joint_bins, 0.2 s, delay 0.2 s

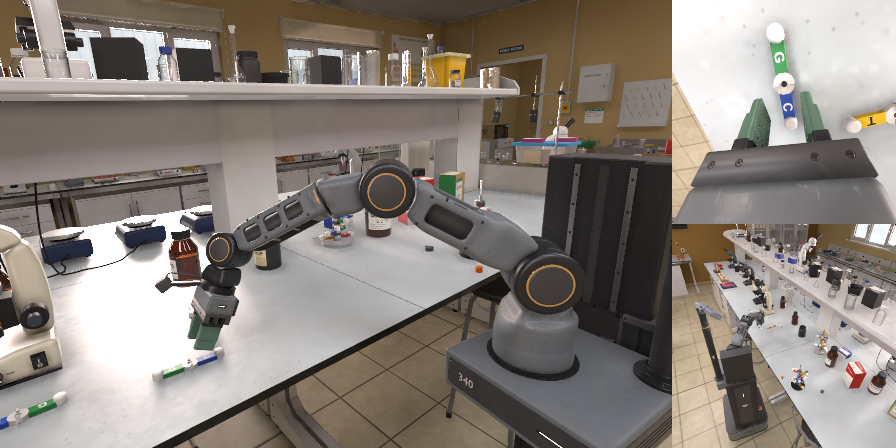R joints 39 52 65 23 46 -56, 596 -362 955, 42 3 -91, 6 -100 0, 40. Torso joints 521. Base. Camera 690 383 1369, -47 -84 -26, -86 50 -5

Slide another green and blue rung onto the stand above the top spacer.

128 130 128 129 126 127 107 128 128 128 128
